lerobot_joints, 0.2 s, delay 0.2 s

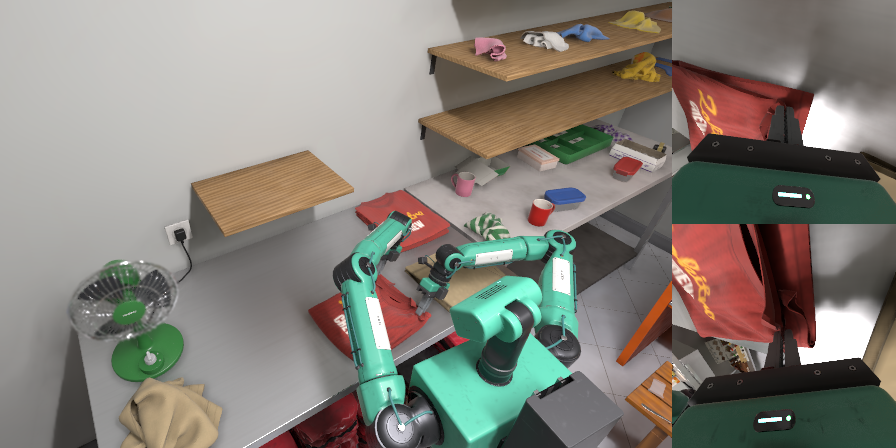R joints 100 50 -92 127 -68 65 -118, 426 -93 887, -11 48 -87, 17 -86 -49, 4. L joints 111 -11 -120 54 -62 100 -113, 644 -51 889, -8 40 -91, 18 -89 -41, 2. Torso joints 459. Base. Camera -290 575 1974, 71 -35 -61, -44 -90 1
{"right_j1.pos": 99.6, "right_j2.pos": 50.3, "right_j3.pos": -91.8, "right_j4.pos": 126.6, "right_j5.pos": -68.0, "right_j6.pos": 64.9, "right_j7.pos": -118.2, "right_grip.pos": 3, "left_j1.pos": 111.1, "left_j2.pos": -10.9, "left_j3.pos": -119.6, "left_j4.pos": 54.3, "left_j5.pos": -62.5, "left_j6.pos": 99.8, "left_j7.pos": -112.8, "left_grip.pos": 2, "t1.pos": 458.6, "forward.pos": 0.0, "left.pos": 0.0, "turn_left.pos": 0.0}

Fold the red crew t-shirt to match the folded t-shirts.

{"right_j1.pos": 100.6, "right_j2.pos": 52.3, "right_j3.pos": -92.8, "right_j4.pos": 126.4, "right_j5.pos": -66.5, "right_j6.pos": 65.4, "right_j7.pos": -120.7, "right_grip.pos": 19, "left_j1.pos": 110.1, "left_j2.pos": -13.3, "left_j3.pos": -119.4, "left_j4.pos": 50.5, "left_j5.pos": -62.5, "left_j6.pos": 100.9, "left_j7.pos": -113.7, "left_grip.pos": 16, "t1.pos": 456.8, "forward.pos": 0.1, "left.pos": -0.1, "turn_left.pos": 0.0}
